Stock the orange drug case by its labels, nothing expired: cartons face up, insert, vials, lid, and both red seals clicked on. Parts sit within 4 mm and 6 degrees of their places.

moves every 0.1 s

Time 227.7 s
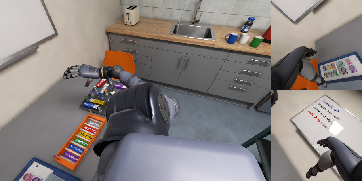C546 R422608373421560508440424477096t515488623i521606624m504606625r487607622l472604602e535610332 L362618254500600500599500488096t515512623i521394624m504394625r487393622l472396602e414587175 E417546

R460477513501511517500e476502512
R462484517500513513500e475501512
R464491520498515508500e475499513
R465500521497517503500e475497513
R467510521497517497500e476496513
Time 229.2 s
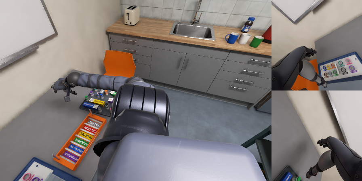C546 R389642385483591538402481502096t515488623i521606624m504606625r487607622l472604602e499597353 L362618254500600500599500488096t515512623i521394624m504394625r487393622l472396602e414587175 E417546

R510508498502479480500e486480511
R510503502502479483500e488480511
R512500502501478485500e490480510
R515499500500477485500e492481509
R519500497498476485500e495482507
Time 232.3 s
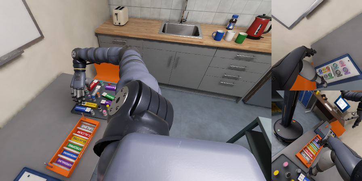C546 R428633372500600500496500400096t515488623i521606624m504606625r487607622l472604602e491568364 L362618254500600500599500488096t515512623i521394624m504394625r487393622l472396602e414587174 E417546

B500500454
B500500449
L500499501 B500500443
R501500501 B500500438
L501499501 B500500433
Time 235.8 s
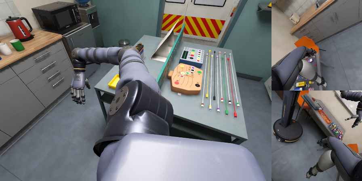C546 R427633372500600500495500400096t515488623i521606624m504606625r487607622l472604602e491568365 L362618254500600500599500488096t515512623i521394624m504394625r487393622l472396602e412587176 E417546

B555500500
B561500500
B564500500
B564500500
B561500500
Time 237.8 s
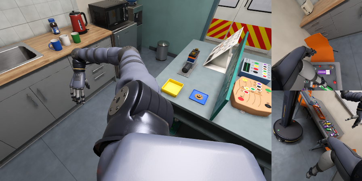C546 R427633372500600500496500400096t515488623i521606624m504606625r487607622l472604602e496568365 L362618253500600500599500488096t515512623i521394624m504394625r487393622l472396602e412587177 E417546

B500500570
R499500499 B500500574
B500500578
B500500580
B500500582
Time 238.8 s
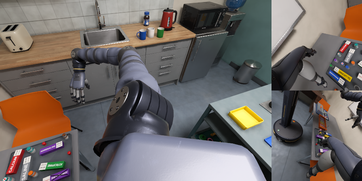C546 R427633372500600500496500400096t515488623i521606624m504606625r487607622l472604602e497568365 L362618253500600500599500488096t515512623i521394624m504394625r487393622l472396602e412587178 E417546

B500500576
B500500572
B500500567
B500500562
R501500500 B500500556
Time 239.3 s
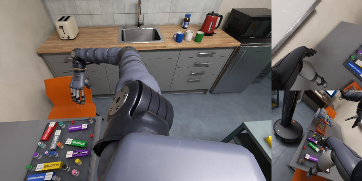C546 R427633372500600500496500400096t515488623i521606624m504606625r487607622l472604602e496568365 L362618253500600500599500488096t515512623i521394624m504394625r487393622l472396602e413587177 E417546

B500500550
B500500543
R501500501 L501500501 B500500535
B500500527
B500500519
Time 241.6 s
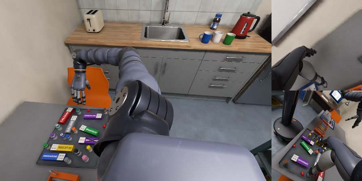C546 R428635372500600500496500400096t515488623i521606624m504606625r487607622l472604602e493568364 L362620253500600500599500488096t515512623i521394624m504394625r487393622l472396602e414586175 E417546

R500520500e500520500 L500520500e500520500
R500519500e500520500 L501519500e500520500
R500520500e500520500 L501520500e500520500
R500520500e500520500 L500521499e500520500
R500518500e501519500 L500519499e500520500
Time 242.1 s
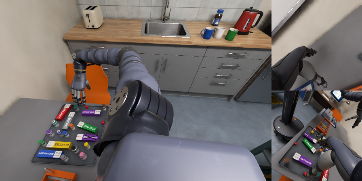C546 R428635372500600500496500400096t515488623i521606624m504606625r487607622l472604602e493569364 L362620254500600500599500488096t515512623i521394624m504394625r487393622l472396602e414588175 E417546

R500518499e501519500 L500519500e500520500
R500520499e500520500 L500520500e500520500
R500520500e500520500 L500519500e500520500
R500520500e500521500 L500520500e500520500
R500520500e500520500 L500520500e500520500
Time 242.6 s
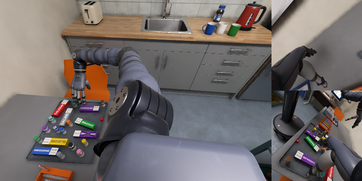C546 R428635372500600500496500400096t515488623i521606624m504606625r487607622l472604602e493568364 L362620254500600500599500488096t515512623i521394624m504394625r487393622l472396602e414586175 E417546

R501519500e500520500 L500519499e500520500
R501515500e501518501 L500516499e499518500
R500510500e502514501 L500510500e498514500
R500504500
hold
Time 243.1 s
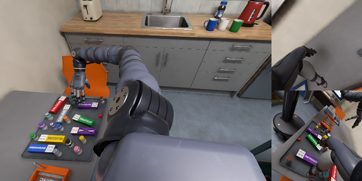C546 R428633372500600500496500400096t515488623i521606624m504606625r487607622l472604602e493568365 L362618253500600500599500488096t515512623i521394624m504394625r487393622l472396602e414586175 E417546

hold
L501501499
hold
L500501500 E502501
E516503
E541506
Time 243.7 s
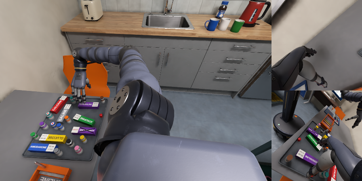C546 R429633373500600500495500400096t515488623i521606624m504606625r487607622l472604602e494568365 L362618254500600500599500487096t515512623i521394624m504394625r487393622l472396602e413587176 E417546

E573510
E604515
E630519
E648521
E657522
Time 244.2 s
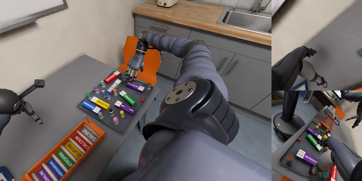C550 R516631390500600500443500418096t515488623i521606624m504606625r487607622l472604602e567566348 L397616325500600500577500437096t515512623i521394624m504394625r487393622l472396602e399585231 E449551

E656522
E646521
E627519
E600515
E566510
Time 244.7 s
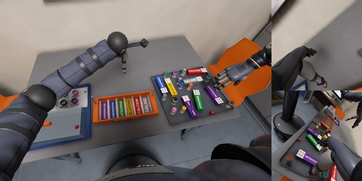C557 R622629337500600500402500479096t515488623i521606624m504606625r487607622l472604602e631564271 L490614371500600500513500401096t515512623i521394624m504394625r487393622l472396602e428583301 E493557

hold
hold
hold
hold
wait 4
Ri501500500r500492501l500499501
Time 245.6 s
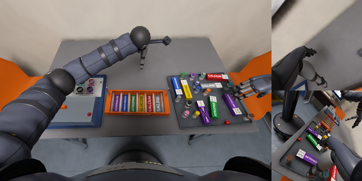C558 R634629321500600500400500491096t515488623i521606624m504606625r487607622l472604602e634564256 L507614371500600500501500400096t515512623i521394624m504394625r487393622l472396602e437582310 E499558

Ri502500500m501500500r500462496l502480507
Ri502500500m502500500r502437471l505448498
Rm502500500r502447450l507438471
Rr502474451l505459452
Rr501495473
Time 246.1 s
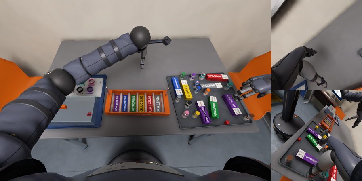C558 R634629321500600500400500491096t515488623i523606624m506606625r489540576l479539578e634564256 L507614371500600500501500400096t515512623i521394624m504394625r487393622l472396602e437582310 E499558

Rl500500485
Rl501500498
Rr500500498l501500498
Rl500501497 Li501500500r500508501l500501501
Rl500500498 Li502500500m501500500r500538496l502520507
Rl500500499 Lm502500500r502563471l505552498
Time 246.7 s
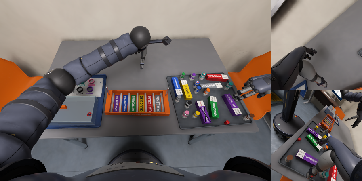C558 R634629321500600500400500491096t515488623i523606624m506606625r490540566l479539560e634564256 L507614371500600500501500400096t515512623i522395624m504394625r487407623l472401605e437582310 E499558

Li502500500r502554450l507562471
Lr502527451l505541452
Lr501505473l502514464
Ll500501485
Lr500499497l501500498
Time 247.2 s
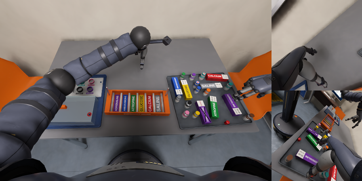C558 R634629321500600500400500491096t515488623i523606624m506606625r490540566l479539560e634564256 L507614371500600500501500400096t515512623i524395624m506394625r490460568l478462564e437582310 E499558

R498506502t500508501i501489501m500492500 L491501498500504500500t500492501i500511501m500508500l501499496
R496516504500499500500t500512501i501485501m500488500 L475504496500511500500t500488501i500515501m500512500
R493522506t500512501i500487500m500488500 L462507495500516500500t500488501i500513500m500512500
R492522507500498500500t500512500i500489500m500488500 L457508494500518500500t500488500i500511500m500512500l500500499
R495516506t500513500i500488500m500488500 L456508493500519500500t500487500i500512500m500512500
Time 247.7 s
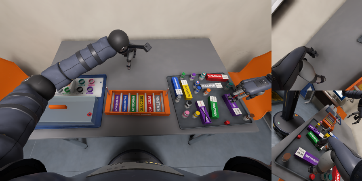C558 R631637324500600500401500489074t515502624i524589625m506592625r490540566l479539560e632569259 L494616369499600500480500402074t515498624i524411625m506408625r490460566l479461560e420584305 E499558

R498507503t500513500i500488500m500488500 L456508492499519500500t500487500i500512500m500512500e451497479
Rt500510500i500495500m500489500 L456508492499519500500t500488500i500512500m500512500e453494478
R500500499t500504500i500497500m500495500 L456509493500519499500t500489500i500505500m500512500e457493477
Rt500503500m500496500 L456510493500519499500t500491500i500505500m500505500
Rt500503500i500496500l500500499 L457509493500519500500t500498500i500503500m500505500
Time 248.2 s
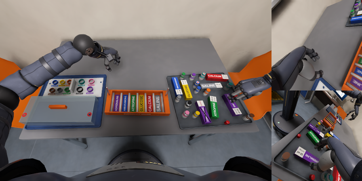C558 R631639325500600500401500489048t515515624i524578625m506578625r490540566l479539560e632570261 L468621365500600500444500417038t515479624i524427625m506426625r490460566l479461560e396582293 E499558

Rt501514498i499492499m500492498r500501498l500500498 L457509493500519500500t500498500
Rt500504500i500498500m500497500r500501500l500500499 L456509493500520500500t501492498i499505499m500506498r500500499l500500499
Rt500497500i500503500m500502500r500500501l501500501 L456509494500520500500t500498500i500501500m501501500r501500500
L456510493500519500500
L456511493499519500500r500500501l501500500
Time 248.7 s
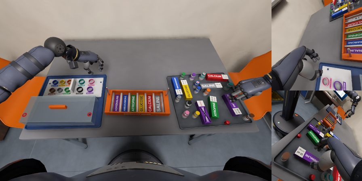C558 R631639325500600500401500489044t515518624i524576625m506577625r490540566l479539560e632570261 L446626362500600500420500439032t515476624i524430625m507429625r490460566l478461559e383578282 E499558

L457510493499520500500i500499500
L457510493500520500500
L457510493500520501500
L457510493500520501500
L457510493500520500500
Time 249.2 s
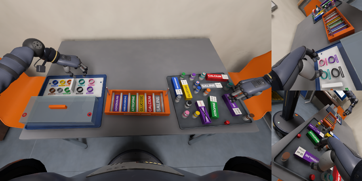C558 R631639325500600500401500489046t515516624i524577625m506578625r490540566l479539560e632570261 L420632358500600500403500476033t515477624i524429625m507429625r490460566l479461559e380577279 E499558

L458510493500518500500
L463509494500517500500
L473507496500513500500
L488503499
L497500500500501501500
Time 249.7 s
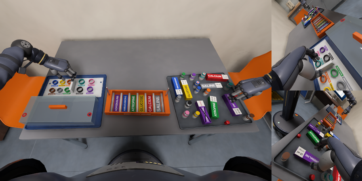C558 R631639324500600500401500489046t515516624i524577625m506578625r490540566l479539560e632570260 L407635355501600500400501497034t515477624i524429625m507429625r490460566l479461559e382577281 E499558

hold
hold
R500511499
R500522499
R500523499
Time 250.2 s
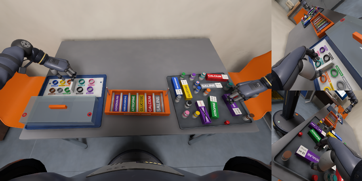C558 R631645324500600500401500489046t515516624i524577625m506578625r490540566l479539560e631572261 L406635355500600500400500497034t515477624i524429625m507429625r490460566l479461559e382577281 E499558

R500517500 L501500500
R500512500
R500509500
R500506500
hold
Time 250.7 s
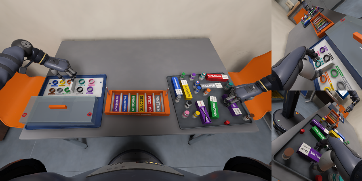C558 R631650324500600500401500489046t515516624i524577625m506578625r490540566l479539560e629575263 L407635355500600500400500497034t515477624i524429625m507429625r490460566l479461559e382577281 E499558

hold
hold
Rt500505500i500495500m500495500
hold
Rt500505500i500495500
Rt500504500i500496500m500495500
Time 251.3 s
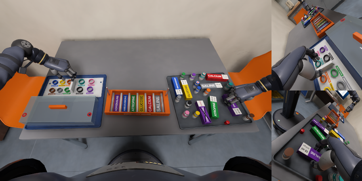C558 R631650324500600500401500489036t515521624i524572625m506573625r490540566l479539560e629575263 L407635355500600500400500497034t515477624i524429625m507429625r490460566l479461559e382577281 E499558

Rt500503500i500496500
Rt500503500i500496500m500496500
Rt500499500i500495500m500495500
Rt500501500i500499500m500499500
Rt500507499i500499499m500499499r500500498l500500498
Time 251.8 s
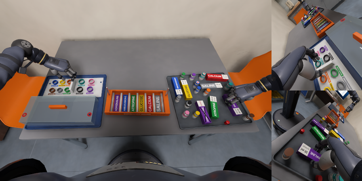C558 R631650324500600500401500489032t515521624i524568625m506568625r490540566l479539560e629575263 L407635355500600500400500497034t515477624i524429625m507429625r490460566l479461559e382577281 E499558

Rt501513498i499498499m500498499r500500497l500500497
R500495499i499496499m500496498
R500485499t501511498i499494499m500494498r500500497l501500497
R492475500i500493499m500493498r500500497
R477468501l501501498
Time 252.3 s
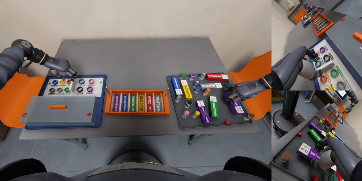C558 R628643324500600500401500489029t515524624i524568625m506569625r490540562l479539556e630572261 L407635355500600500400500497034t515477624i524429625m507429625r490460566l479461559e381577281 E499558

R465467501500501501500m500494499r500500497l500500498
R458469501500501502500
R455473501499501503500r500501497l500500498e505487493
R453477501499501503500
R452480502500501503500
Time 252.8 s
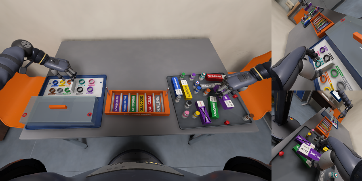C558 R605628325497600499401497490029t515524624i524568625m506568625r490541558l479540553e634565255 L407635355500600500400500497034t515477624i524429625m507429625r490460566l479461559e382577281 E499558

R451482501500501503500r500501498l500501498
R450484501500502503500
R449486501500502503500
R449488502500501503500r499502499l500501499
R449490502500501503500
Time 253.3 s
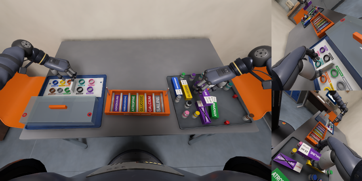C558 R577620326492600499401492493029t515524624i524568625m506568625r490542556l478541551e633567258 L407635355500600500400500497034t515477624i524429625m507429625r490460566l479461559e382577281 E499558

R448492502500501503500e493510514
R448493501500501503500
R448494501500502502500
R448497501500502502500
R448499501500501503500
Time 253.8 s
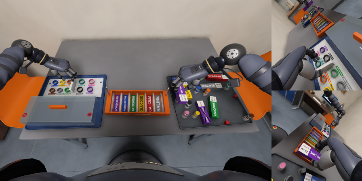C558 R549618327488599499401488496029t515524624i524568625m506568625r490543556l478541551e627575268 L407635355500600500400500497034t515477624i524429625m507429625r490460566l479461559e382577281 E499558

R448500502500501503500
R448502502500501503500
R448503501500502503500e477515524
R448505501e475514524
R448507501501501502500e472516523
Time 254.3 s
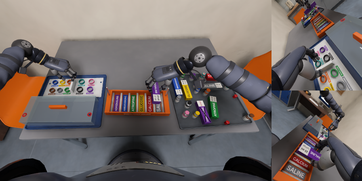C558 R520619328484599499401484498029t515524624i524568625m506568625r490543556l478541551e614584281 L407635355500600500400500497034t515477624i524429625m507429625r490460566l479461559e382577281 E499558

R449510501501501503500
R450512501500502503500
R450514501500502503500
R450517501
R452520501500501502500
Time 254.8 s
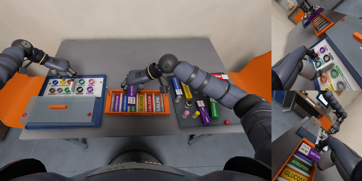C558 R493627328480598500402480500029t515524624i524568625m506568625r490543556l478541551e596594292 L407635355500600500400500497034t515477624i524429625m507429625r490460566l479461559e382577281 E499558

R454522501500501503500
R459522501501501503500
R466520501501501502500
R478515501
R491507500
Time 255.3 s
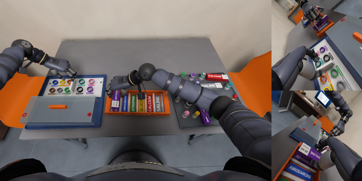C558 R475637329477597500403477501029t515524624i524568625m506568625r490543556l478541551e579601294 L407635355500600500400500497034t515477624i524429625m507429625r490460566l479461559e382577281 E499558

hold
hold
hold
hold
R500505500500501500500
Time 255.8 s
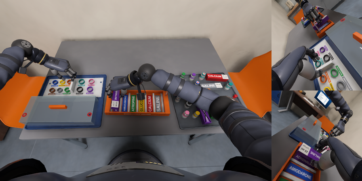C558 R475637329477597500403477501029t515524624i524568625m506568625r490543556l478541551e579601294 L407635355500600500400500497034t515477624i524429625m507429625r490460566l479461559e382577281 E499558

R500511499
R500515499
R500517500
R500517500
R500515500
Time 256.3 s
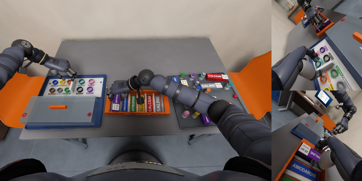C558 R475646329477597500403477502029t515524624i524568625m506568625r490543556l478541551e578604292 L407635355500600500400500497034t515477624i524429625m507429625r490460566l479461559e382577281 E499558

R501509500
R501505500
R502503500
R501503500
hold
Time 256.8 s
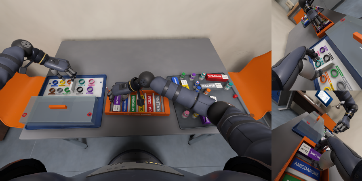C558 R475649329477597500403477502029t516524624i524568625m506568625r490543556l478541551e578605291 L407635355500600500400500497034t515477624i524429625m507429625r490460566l479461559e382577281 E499558

hold
hold
Rt501506499i499497499m500497499
Rt501500500i500499500m500499500
Rt500499500i500502500m500502500
Rt500498500i500503500m500503500
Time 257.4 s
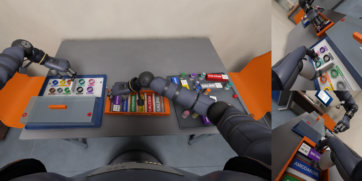C558 R475649329477597500403477502033t516522625i524570626m506570626r490543556l478541551e578605291 L407635355500600500400500497034t515477624i524429625m507429625r490460566l479461559e382577281 E499558

Rt500497500i500504500m500504500
hold
Ri500502500m500502500
hold
R501495500
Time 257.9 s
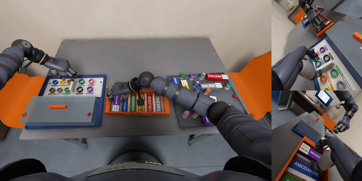C558 R475648329477597500403477502039t516520625i524573625m507574626r490543556l478541551e578605291 L407635355500600500400500497034t515477624i524429625m507429625r490460566l479461559e382577281 E499558

R501486500
R508478503499500499500r500499502l500499502
R521473509499500498500t499500500r500499504l500499503e517483509
R534475515500499498500t499501500r501497505l501498506
R542482518500498497500r500499506l501500504
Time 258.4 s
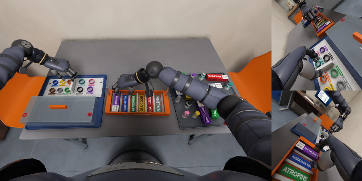C558 R484638333479598500402479502039t515520625i524573625m507574626r490541559l478540554e585599294 L407635355500600500400500497034t515477624i524429625m507429625r490460566l479461559e382577281 E499558

R545488519500498496500r500500504l501500502
R546492521500498496500r500501503l500500502
R546496521500498496500r500500502
R546499520500499496500r500500502
R547500520500499496500l500500502
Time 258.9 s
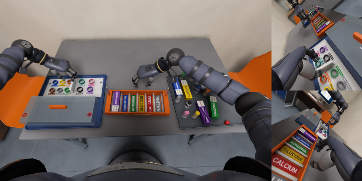C558 R509634343486599500401486499038t515520625i524573625m507574626r490541565l478540558e596592293 L407635355500600500400500497034t515477624i524429625m507429625r490460566l479461559e382577281 E499558

R547502521500498496500r500499501
R547503521500498496500
R546504521500499496500l501499501
R546504520501499496500e509489501
R546505520500498496500e507488502
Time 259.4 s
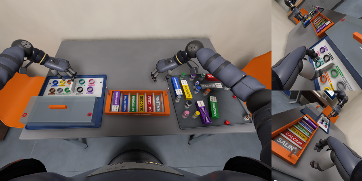C558 R537636355494600500400494495038t515520625i524573625m507574626r490540566l479539560e602587292 L407635355500600500400500497034t515477624i524429625m507429625r490460566l479461559e382577281 E499558

R547506520500498496500
R545506520500498496500
R541505518500499496500
R534503515500499497500
R524502511501499498500
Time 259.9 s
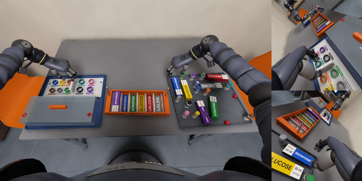C558 R557638364499600499400499493038t515520625i524573625m507574626r490540566l479539560e602582295 L407635355500600500400500497034t515477624i524429625m507429625r490460566l479461559e382577281 E499558

hold
hold
hold
hold
R501512499t500496500i500503500m500503500
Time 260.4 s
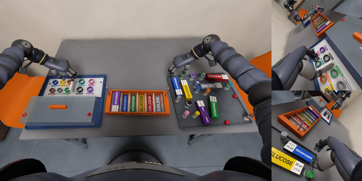C558 R560639366500600500400500492038t515520625i524574625m507574626r490540566l479539560e602582296 L407635355500600500400500497034t515477624i524429625m507429625r490460566l479461559e382577281 E499558

R502523499499500499500i500504500m500504500
R501524499
R500517500
R500512500
R500509500
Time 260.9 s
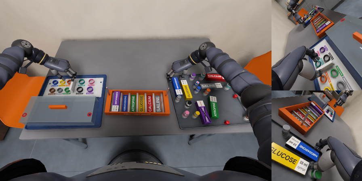C558 R561648365500600499400500492046t515517625i524577625m507577626r490540566l479539560e598585296 L407635355500600500400500497034t515477624i524429625m507429625r490460566l479461559e382577281 E499558

R500506500
hold
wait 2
Rt500507500i500495500m500494500
hold
Rt500507500i500495500m500494500
